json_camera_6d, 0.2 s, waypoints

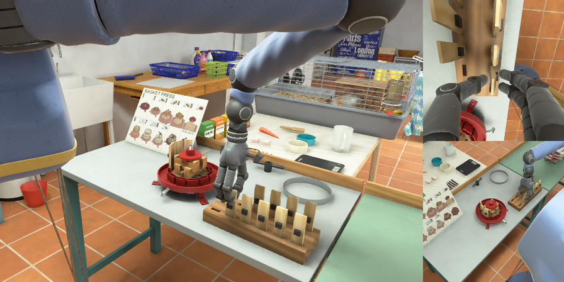R 62 166 1011, -6 96 29, -58 20 -79, 22, tips 0 -23 177, 15 21 178, -15 22 178. Base. Camera 1415, 4 -94 -34
{"arm": {"position": [0.062, 0.166, 1.011], "rotation": [0.812, 0.219, -0.541, -0.580, 0.200, -0.790], "gripper": 0.022, "thumb": [0.000, -0.023, 0.177], "index": [0.015, 0.021, 0.178], "middle": [-0.015, 0.022, 0.178]}, "base": [0.000, 0.000, 0.000]}

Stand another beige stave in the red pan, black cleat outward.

{"arm": {"position": [0.062, 0.166, 1.012], "rotation": [0.812, 0.219, -0.541, -0.580, 0.200, -0.790], "gripper": 0.012, "thumb": [0.000, -0.018, 0.177], "index": [0.015, 0.016, 0.178], "middle": [-0.015, 0.017, 0.178]}, "base": [0.000, 0.000, 0.000]}
